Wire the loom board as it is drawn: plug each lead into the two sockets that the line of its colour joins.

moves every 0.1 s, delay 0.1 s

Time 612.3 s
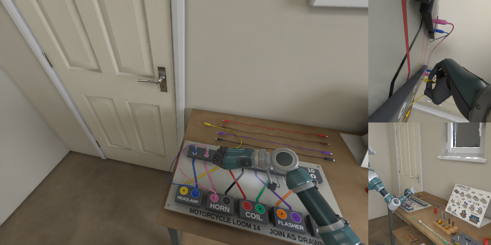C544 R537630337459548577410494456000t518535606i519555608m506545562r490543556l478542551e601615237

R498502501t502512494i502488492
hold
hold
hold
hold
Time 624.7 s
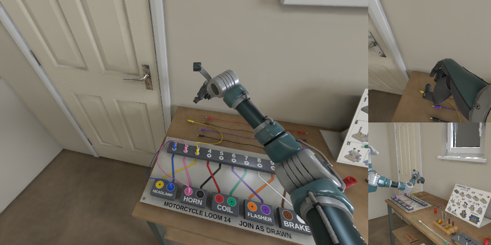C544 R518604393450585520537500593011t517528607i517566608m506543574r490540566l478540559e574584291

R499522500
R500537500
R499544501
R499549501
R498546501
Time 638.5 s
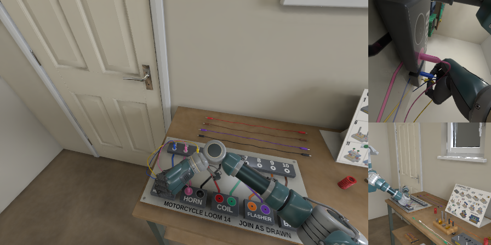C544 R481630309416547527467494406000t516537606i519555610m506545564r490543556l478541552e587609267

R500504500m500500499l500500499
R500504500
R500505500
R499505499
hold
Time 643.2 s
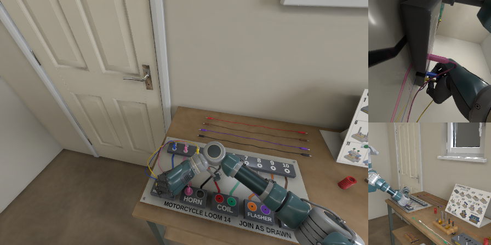C544 R481633310416548526467493406000t515539605i518558610m506544565r490542558l478541553e586610266

Rt502487503i499509498m500500509l500499503
Rt501491502m500501508r500500502l500500502
R498500500501500500500t500497500i499502501r500499503
Rt500501499i500500501m500501504r500500502
Rm500501503r500500502l501500501
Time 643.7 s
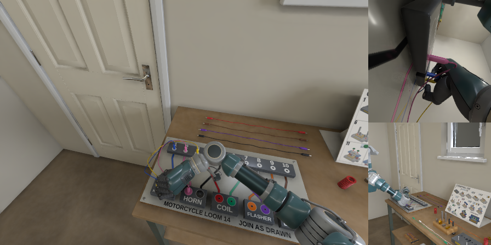C544 R481633310416548526467494406013t518527607i517567608m506543575r490540564l478539558e586610266

Ri500499500
R503497498m500501500r500500502l500500501
R512491495m500500498
R518484495500502500500
R519479497499504499500m500499498e521488494
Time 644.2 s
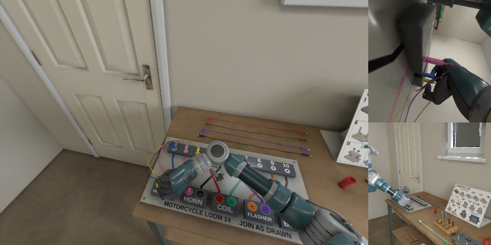C544 R485631309416548527467494406011t518528606i517566608m506544576r490540566l478539559e588609265

R515474502496508497500
R510470508494513495500
R506467512493517494500
R505466513492518494500
R506467514491517495500
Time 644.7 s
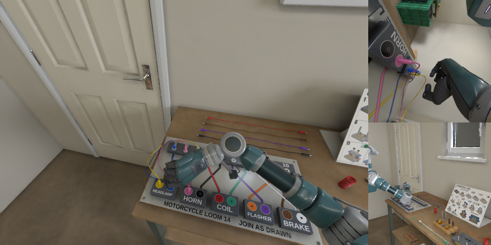C544 R492617313427556539447490416011t518528606i517566608m506543574r490540566l478540559e597601264

R508469516491517495500e512475508
R510474518491518496500e512475506
R511479517490518496500
R511484516490518497500
R510487515490518497500
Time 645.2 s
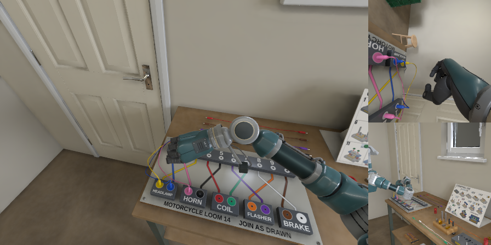C544 R498604322446569548423483438011t518528606i517566608m506543574r490540566l478540559e603589268

R511490515490518498500
R511492516490518498500
R513494517490517499500
R514496518490517499500
R515497518490518499500
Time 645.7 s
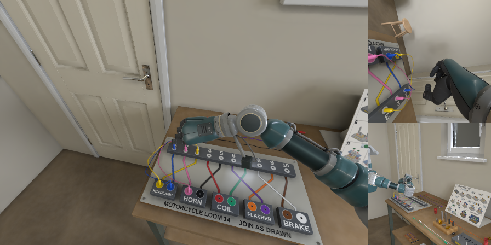C544 R505600331464580549408477469011t518528606i517566608m506543574r490540566l478540559e606582268

R514497519490518499500
R514496519490518500500
R515497519490518500500e503487502
R516497520491518501500
R516496520491518501500
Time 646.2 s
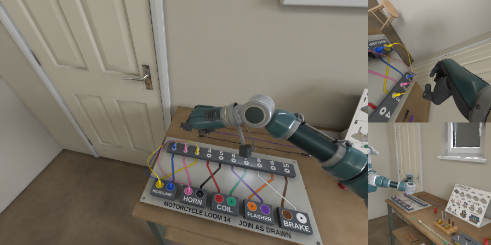C544 R514599341480588542403476504011t518528606i517566608m506543574r490540566l478540559e607576269

R515497519490518501500
R515497519490518501500
R515497520490518502500
R516497519491518502500
R515497519491517502500
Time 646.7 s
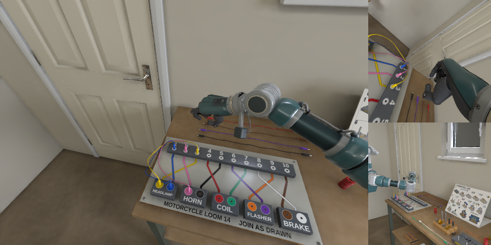C544 R523598351489594531411477539011t518528606i517566608m506543574r490540566l478540559e607571271

R515496519490517503500
R515497519490518503500
R516497519491518503500
R516497519491518504500e496492506
R516497519491517504500e495492507
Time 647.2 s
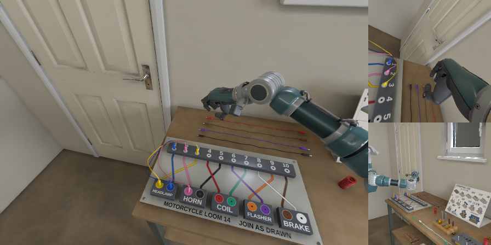C544 R532597361492598518429482568011t518528606i517566608m506543574r490540566l478540559e605568274

R516497519491517504500e494492508
R515497518491517505500
R515498518491518506500
R516498518491518506500
R516497518492517506500
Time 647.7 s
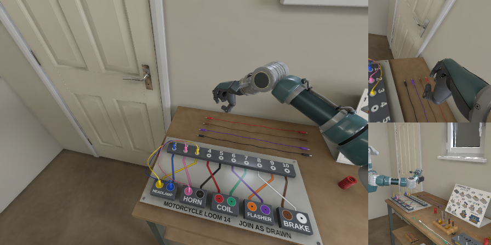C544 R541596370486599504455490589011t518528606i517566608m506543574r490540566l478540559e603565278

R515497517492517506500
R515498517492517506500
R515498516492518507500
R515498516493518508500
R516498516494517508500
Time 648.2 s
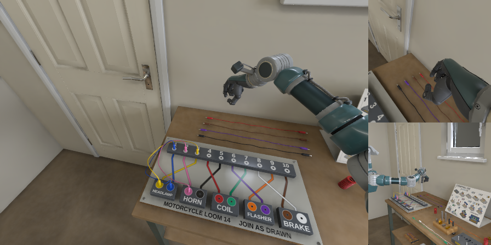C544 R549595379474596496485500599011t518528606i517566608m506543574r490540566l478540559e599563281

R515497516494517508500
R515497515494517508500
R515498515495518509500
R515499514495518509500
R515499514496518509500
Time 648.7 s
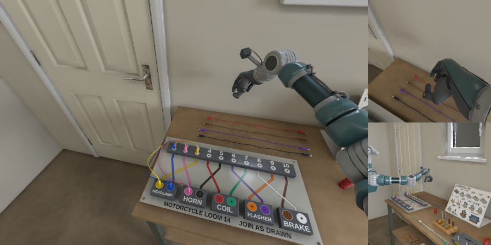C544 R557594387458591497516511598011t518528606i517566608m506543574r490540566l478540559e595562285

R514498514496517509500e491496506
R512498512497516509500e493496505
R510498510498513507500e493497505
R506499506499509505500
hold
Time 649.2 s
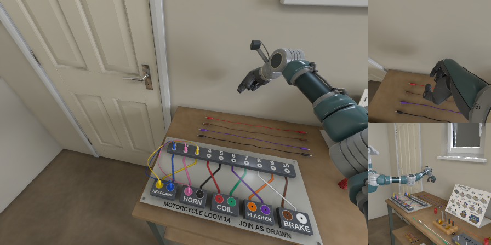C544 R563594394445584505539521590011t518528606i517566608m506543574r490540566l478540559e591560287

hold
hold
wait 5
B500505500
B501517500
B502533500
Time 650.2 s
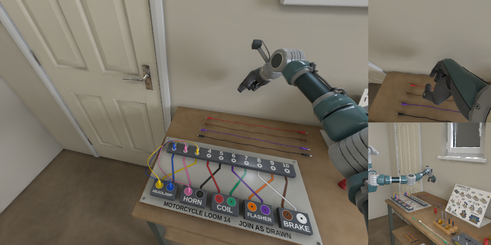C544 R563594395444583506541521589011t518528606i517566608m506543574r490540566l478540559e591560287

B502544500
B502547501
B501539501
B501522500
hold
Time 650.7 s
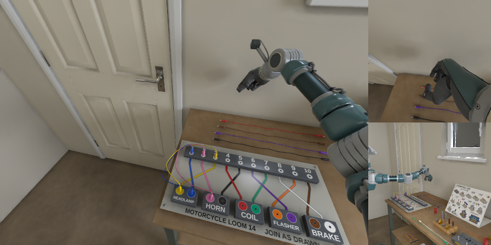C544 R563594395445583506541521589011t518528606i517566608m506543574r490540566l478540559e592560287

hold
hold
hold
hold
hold
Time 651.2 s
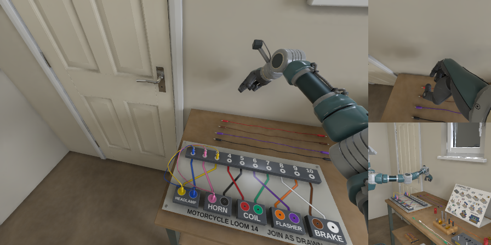C544 R564594395444583506541521589011t518528606i517566608m506543574r490540566l478540559e591560287

hold
hold
hold
hold
R498500499
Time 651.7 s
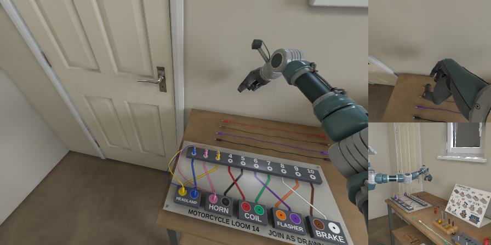C544 R564594395444583506541521589011t518528606i517566608m506543574r490540566l478540559e591560287

R498505499e497506502
R498513499e498514501
R499521498e499521501
R499522499e498524501
R499518499e497521502
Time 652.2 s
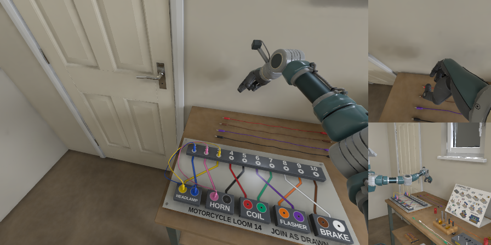C544 R564594395444583506541521589011t518528606i517566608m506543574r490540566l478540559e591559287

R498510499
hold
R498499498
hold
hold
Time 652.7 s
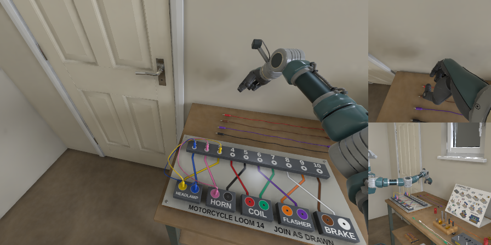C544 R563593395444583506541521589011t518528606i517566608m506543574r490540566l478540559e591560287

R499502499
R499510499
R499520499
R500534499
R500544499500501500500
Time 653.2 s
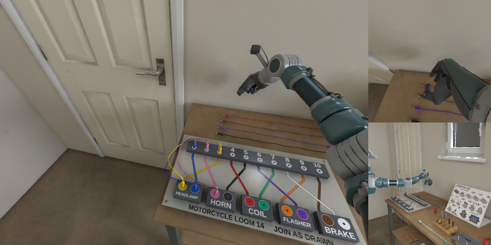C544 R564599395444583506541521589011t518528606i517566608m506543574r490540566l478540559e591562287

R500548498
R500545498
R500536498501501499500
R500526499
R499516499
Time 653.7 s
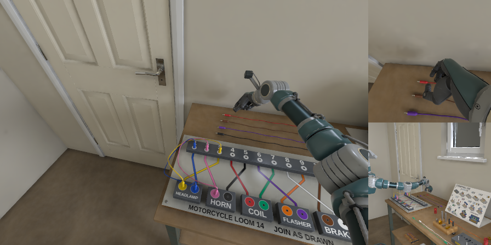C544 R564621394445583507542521588011t518528606i517566608m506543574r490540566l478540559e590573286

R499511499
hold
R499501499
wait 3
R494505502
R490511505500501500500
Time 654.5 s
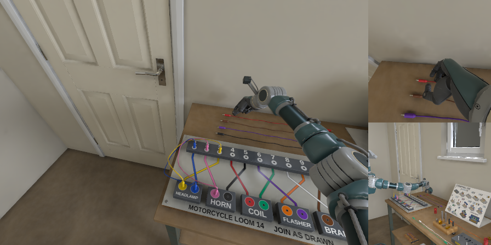C544 R564625394445583507542520588011t518528606i517566608m506543574r490540566l478540559e589576286

R487517507
R489517506500501500500
R492514503
R495510500
R497508499500500500500
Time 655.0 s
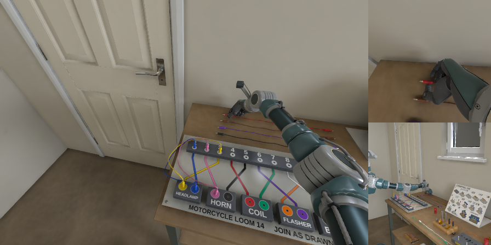C544 R560633397445583507543521588011t518528606i517566608m506543574r490540566l478540559e582579289

R497507499
R498505498
Rl501499500
Rr500501500
hold
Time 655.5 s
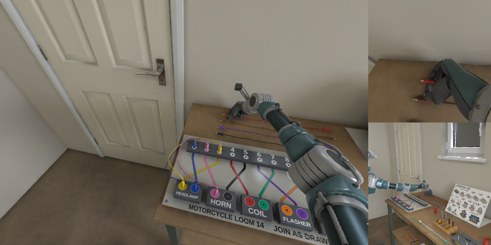C544 R560635398445583508543520588011t518528606i517565608m506543574r490540566l478539559e580580290

Rt500502500i500498500
Rt500505500i501495500
hold
Ri501495500
Rt500502500i500495500
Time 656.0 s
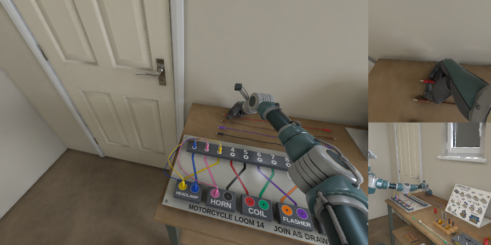C544 R560635398445583508543520588005t518532607i518562608m506543574r490540565l479539559e580580290

Ri500495500
Rt500502500i500495500
Rt500503500i501495500
Rt500503500i501495500
Rt500503498i501496498m500500499
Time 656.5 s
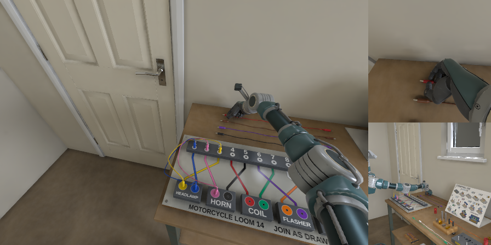C544 R560635398446583508543520588000t517535607i519556609m506543574r490540565l479539559e580580290

Rt501508495i502492494m500500497r500501498l500501498
Rt501512492i502488491r500500497l501500497
Rm500500497l501500497
Rt501513493m500500497r500500497l501500497
Ri501488493m500500497r500500497
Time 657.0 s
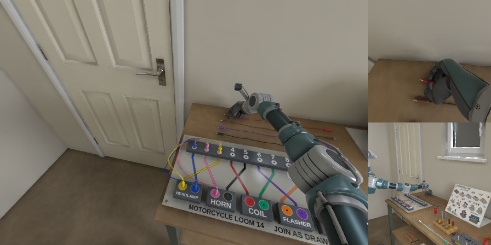C544 R560635398445583508543520588000t518535607i520554608m506543571r490540563l479539557e580579290

R497500497m500500497r500500497l500500498
R497496497m500500497r500500497l500500498e502495501
R498490497
R499483498t502512493i502489493m500500497r500501498l500501498
R499482498t501508495i501492495m500500497r500501498l500501498
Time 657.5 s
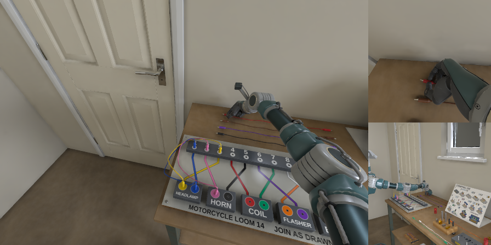C544 R559633398445583507543521588000t517535607i519554609m506543567r490540559l479539553e581578289

R498483498t501506496i501494496
R499488498m500501498r499501499l500501499
hold
Rm500502499r500501499l500501499
hold
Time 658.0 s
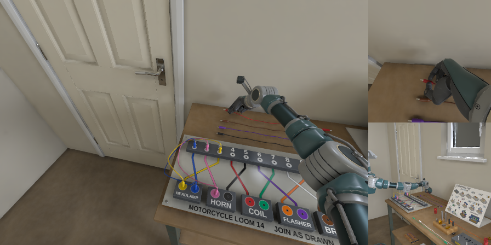C544 R560627397445583507543521588000t518534607i519554608m506544563r490541557l478541551e584575289

R498498499
R498489498r499502499
R498477498
R498462498
R497451499500499500500
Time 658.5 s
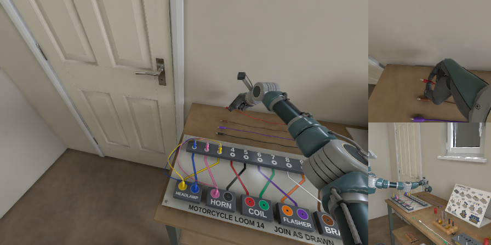C544 R559621397445583507543521588001t518534607i519554608m506545562r490543556l478541551e585574289

R497443499
R497441498
R500443496500498499500e501470503
R503447494499495497500
R505457492499490494500
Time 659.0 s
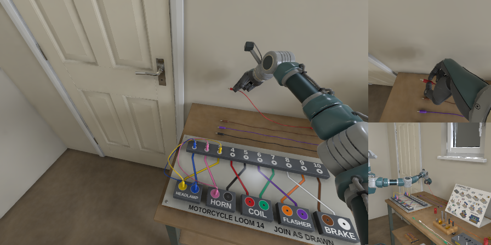C544 R559594397445583506541520589001t518534607i519554608m506545562r490543556l478541551e587561289

R505467491499486492500
R507473490499484490500
R509474489499483489500
R510474488500482488500
R509474487500482488500
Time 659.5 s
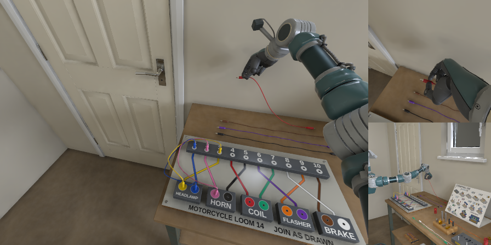C544 R564578392459591492520518596001t518534607i519554608m506545562r490543556l478541551e585550291

R510474487501483489500
R510475486502483489500
R510475486502483489500
R509474486503483489500
R509474486503483489500t499507497
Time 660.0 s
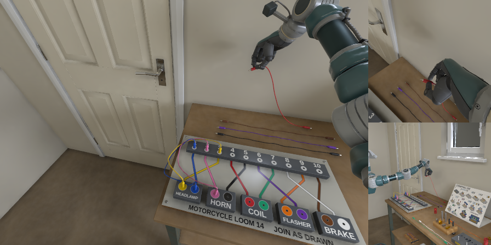C544 R571565386481597485492514599001t518534607i519554608m506545562r490543556l478541551e583541291

R510474485504483489500
R510474485505483489500
R510475484505483490500
R510475484506483490500e510487490
R510474485506483491500
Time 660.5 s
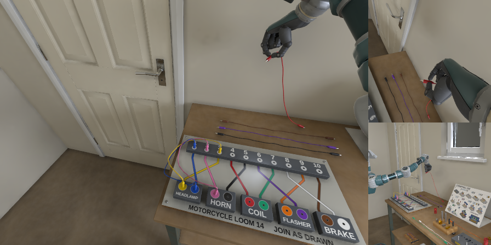C544 R578552380503599490465510593001t516534607i519554608m506545562r490543556l478541551e586534288

R510474484507484491500
R510474484507484491500
R511474484508483491500
R511474484508483492500
R511474484509483493500
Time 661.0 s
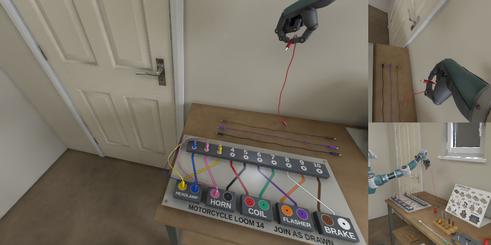C544 R585538373519598507440507580001t516534607i519554608m506545562r490543556l478541551e592529282

R510475484509483493500
R509476485510484494500
R506478487510484494500
R502480489510483495500
R499482490510484495500
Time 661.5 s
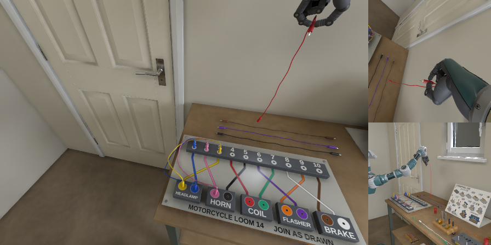C544 R590526367525592530419503559001t516534607i519554608m506545562r490543556l478541551e598527276

R494483493509486496500
R490484496508488497500
R481486500506490498500
R472489504505493498500e493496504
R467494508503496499500e490496508
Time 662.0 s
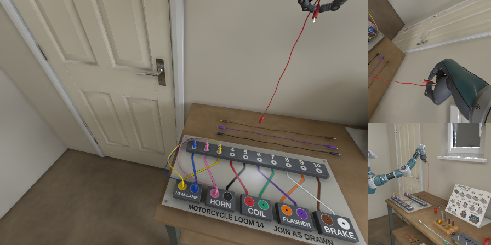C544 R585518367521586547408500540001t516534607i519554608m506545562r490543556l478541551e600527275

R466497509502497499500e489498509
R467500510502497499500e489500510
R467501510503497499500
R468501510503497500500
R467500510502496500500
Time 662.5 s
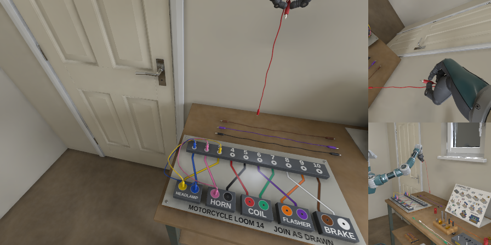C544 R569518372519583552406500535001t516534607i519554608m506545562r490543556l478541551e595526279

R467500510502496499500
R466500510502497499500
R467500510503497499500
R468500510503497499500
R468501510503497499500
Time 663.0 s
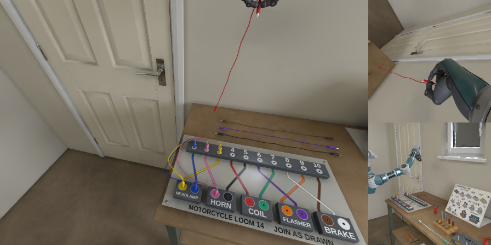C544 R553518378517581557404500529001t516534607i519554608m506545562r490543556l478541551e587526284

R467501510502497500500e481496509
R466501510502497500500
R467500510502497499500
R467500510503497499500
R467500510503497500500
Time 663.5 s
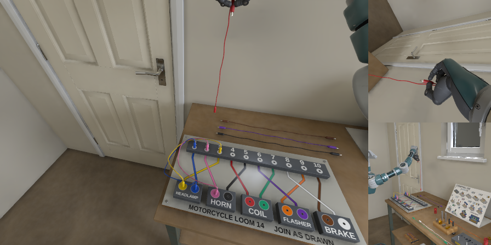C544 R537518384515578560403500524001t516534607i519554608m506545562r490543556l478541551e577524289

R468500510503497500500
R467501510502496499500
R467500510502496499500
R467501510503497500500
R470501509503498500500
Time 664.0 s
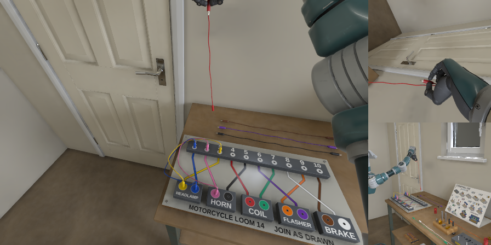C544 R521518390511576564402500517001t516534607i519554608m506545562r490543556l478541551e564523293

R474501508502498499500e473493502
R482500504501498499500e480492500
R492499500501499500500
hold
hold
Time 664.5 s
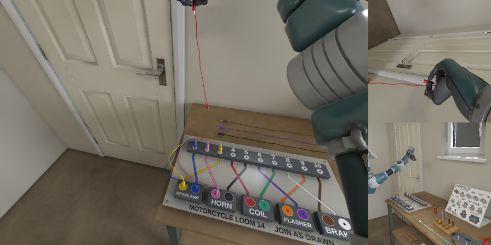C544 R512519393510574566401500515001t516534607i519554608m506545562r490543556l478541551e555520294

hold
hold
R504507495
R512515490
R523525485
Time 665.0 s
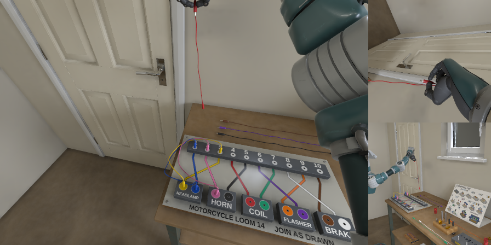C544 R513520393510574566401500515001t516534607i519554608m506545562r490543556l478541551e558521294

R529529480
R536528474t501507496i501493496
R540522470t501509495i501492495e553522482
R543515469t501510495i502491495
R544512469t501511494i502490494
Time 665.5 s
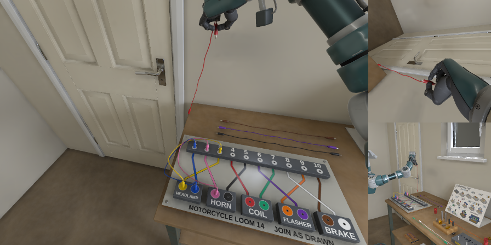C544 R531533381510574567401500515001t516534607i519554608m506545562r490543556l478541551e584534289

R543513469t502512494i503489493
R543517470499499499500t502513493i502488492
R542521471501496499500e538522467
R541525472503493499500
R540530472503491500500
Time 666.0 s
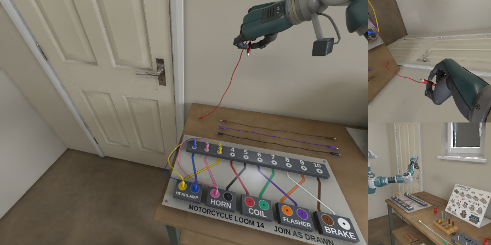C544 R553542366508573568401500511001t516534607i519554608m506545562r490543556l478541551e605545275

R538533474503491500500
R537535475503491499500
R536536476504491499500t502512493i502490493
R533539478504490500500t502511494i502491494e517524463
R529543481504490500500t502509495i501492495e513522466
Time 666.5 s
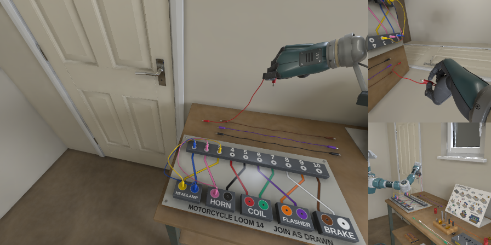C544 R572559353497568573400500495000t516534607i520554608m506545562r490543556l478541551e619560256

R522548485504491500500t502506496i499495497e509522470
R515552488504491500500t502504499i500497499e505523476
R503553488504490500500t502505498i501496498e502522481
R491550487504489501500t501507498i501495498e500522484
R473538484504489501500t501508496i501493496e499518488
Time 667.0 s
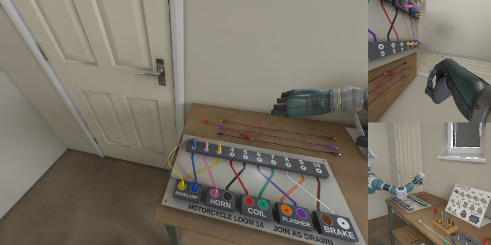C544 R579585346483563576403500477000t517539605i520550606m506545562r490543556l478541551e623571241

R459527481504490501500t501509495i501492495e499514491
R460515483503492500500t502511494i501491494
R477507491t502508496i501493496m500500499r500501499l500501499
R493501498t501503499i500498499m500501497r500501498l500501498
Rt501500500i501500500m501500500r500501500l500501500
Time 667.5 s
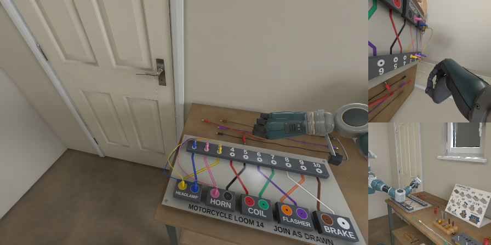C544 R565595340472558576406501465000t517540605i520550607m506545562r490544555l478542550e623577237

Ri501500500m500499503r500499503l501499502
Rm500498505r500498504l501498504
Rm500499505r500498504
Rl501499503
Ri499499499m500500502
